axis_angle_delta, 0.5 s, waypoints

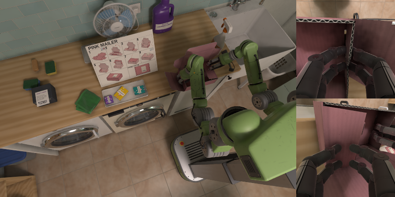R 513 -84 1004, 21 51 -83, -10 86 51, 14, tips 19 -15 147, 18 15 147, -18 14 147, -18 -15 147. L 507 112 933, 8 7 -99, 3 100 7, 0, tips 18 9 146, 18 -5 145, -18 -4 145, -18 9 146. Base. Camera 64 549 2021, 34 -14 -93, -34 -94 2

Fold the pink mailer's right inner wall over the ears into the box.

right position: 0.1 0.0 -0.3; rotation: -0.95 0.07 -0.32 1.6; gripper: 1.8; thumb: 0.0 -0.5 0.1; index: 0.0 0.0 0.0; middle: 0.0 0.2 0.0; ring: 0.0 -0.2 0.0
left position: 0.0 0.0 -1.0; rotation: 0.56 0.61 0.56 0.8; gripper: 0.0; thumb: 0.1 -0.9 -0.4; index: 0.0 1.2 -0.6; middle: 0.0 1.2 -0.6; ring: 0.0 -1.4 -0.6
base: 0.0 0.0 0.0
